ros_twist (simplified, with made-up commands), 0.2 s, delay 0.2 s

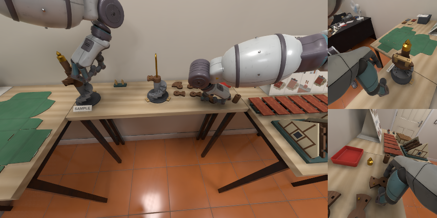R 696 -304 -1, 28 -9 -96, -25 -97 2, 26, tips 25 26 133, 25 91 135, 9 54 93. L 721 276 164, 24 24 -94, 86 -50 10, 26, tips 24 -26 133, 25 -90 135, 9 -54 93. Base. Camera 256 -5 431, 68 -4 -73, -6 -100 0

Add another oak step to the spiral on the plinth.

right_twist: {linear: {x: 0.000, y: 0.000, z: 0.000}, angular: {x: 0.00, y: 0.00, z: 0.00}}
right_gripper: {position: 0.023}
right_thumb: {thumb_x: -0.005, thumb_y: 0.017, thumb_z: 0.000}
right_index: {index_x: 0.000, index_y: -0.013, index_z: 0.000}
right_middle: {middle_x: 0.000, middle_y: 0.000, middle_z: 0.000}
left_twist: {linear: {x: 0.000, y: 0.000, z: 0.000}, angular: {x: 0.00, y: 0.00, z: 0.00}}
left_gripper: {position: 0.026}
left_thumb: {thumb_x: 0.000, thumb_y: 0.000, thumb_z: 0.000}
left_index: {index_x: 0.000, index_y: 0.000, index_z: 0.000}
left_middle: {middle_x: 0.000, middle_y: 0.000, middle_z: 0.000}
cmd_vel: {linear: {x: 0.000, y: 0.000}, angular: {z: 0.00}}
